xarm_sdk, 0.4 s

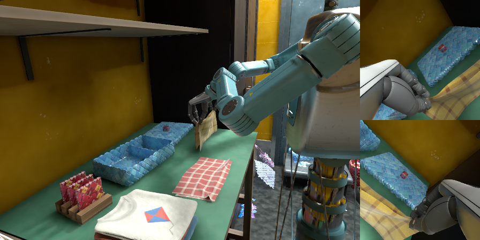R 501 -241 939, 9 0 -100, 100 -1 9, 0, tips 14 34 125, 21 48 125, 4 50 126. L 507 -19 936, 9 0 -100, -100 1 -9, 0, tips 14 -33 125, 22 -47 125, 5 -47 125. Base. Camera 173 942 1258, 38 -88 -30, -92 -38 -5
right.set_servo_cartesian([501.5, -241.0, 939.0, 174.6, -0.3, 89.4])
right.set_gripper_position(0)
right.move_thumb(13.6, 33.9, 125.4)
right.move_index(21.5, 47.6, 124.6)
right.move_middle(3.8, 50.2, 126.3)
left.set_servo_cartesian([507.2, -19.5, 936.4, -174.8, 0.3, -90.6])
left.set_gripper_position(0)
left.move_thumb(14.4, -32.6, 125.0)
left.move_index(21.8, -47.2, 124.6)
left.move_middle(4.7, -46.9, 125.5)
base.move(0.0, 0.0, 0.0)

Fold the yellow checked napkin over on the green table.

right.set_servo_cartesian([502.0, -233.5, 931.2, 174.8, 0.1, 89.5])
right.move_thumb(15.7, 48.9, 121.3)
right.move_index(20.4, 41.4, 122.0)
right.move_middle(4.7, 45.5, 123.1)
left.set_servo_cartesian([507.4, -11.3, 928.9, -174.5, 0.6, -90.5])
left.move_thumb(16.0, -46.1, 121.4)
left.move_index(20.5, -40.5, 122.1)
left.move_middle(4.8, -43.3, 123.6)
